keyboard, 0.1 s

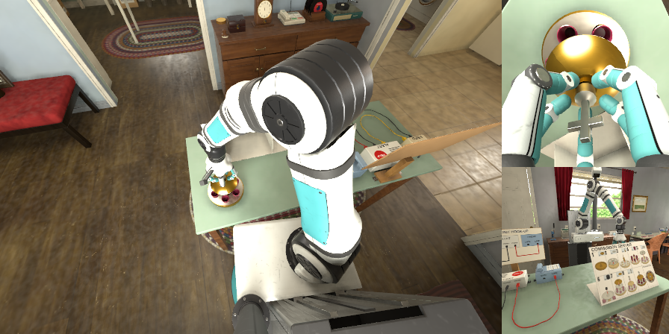R -118 692 381, 0 100 0, -16 0 99, 35, tips 0 -25 146, 24 -8 146, 15 21 146, -15 21 146, -25 -8 146. Base. Camera 836, 0 85 53, 100 0 0

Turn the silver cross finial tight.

> q11 x1
